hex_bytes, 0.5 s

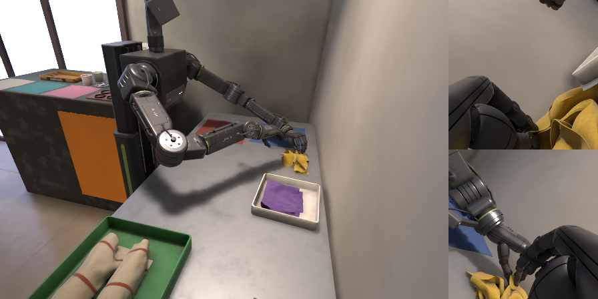R 223 476 963, 42 86 27, 72 -50 47, 39, tips 13 14 104, 18 65 105, 3 66 105, -11 66 102, -23 68 92. L 358 539 993, 30 71 -64, -30 71 64, 0, tips 13 -30 106, 18 -41 105, 5 -42 107, -11 -38 102, -23 -40 91. Base. Camera 1383, 1 48 88, 100 -3 0

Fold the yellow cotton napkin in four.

80080080080080080083E8008008008008008008008008008008008008008008007F27E77FE800800800FFF800800800800800800800800800800800800800800800800800800
